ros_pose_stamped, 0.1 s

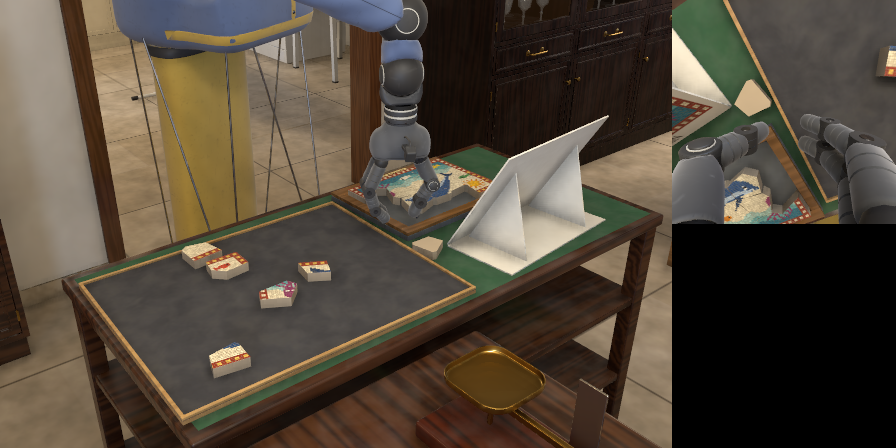R 787 -429 84, 0 0 -100, -76 -65 0, 38, tips 0 -31 176, 15 30 178, -15 30 178. Camera 1422 -1536 710, -51 73 -46, 82 57 -2
pose: {position: {x: 0.7875, y: -0.4291, z: 0.0839}, orientation: {x: 0.909, y: -0.417, z: 0.000, w: 0.001}}
gripper: {position: 0.0380}
thumb: {thumb_x: 0.0000, thumb_y: -0.0307, thumb_z: 0.1763}
index: {index_x: 0.0152, index_y: 0.0297, index_z: 0.1779}
middle: {middle_x: -0.0152, middle_y: 0.0300, middle_z: 0.1778}

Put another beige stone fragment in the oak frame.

pose: {position: {x: 0.7973, y: -0.4234, z: 0.0837}, orientation: {x: 0.958, y: -0.288, z: -0.001, w: 0.000}}
gripper: {position: 0.0384}
thumb: {thumb_x: 0.0000, thumb_y: -0.0310, thumb_z: 0.1764}
index: {index_x: 0.0152, index_y: 0.0300, index_z: 0.1778}
middle: {middle_x: -0.0152, middle_y: 0.0301, middle_z: 0.1777}
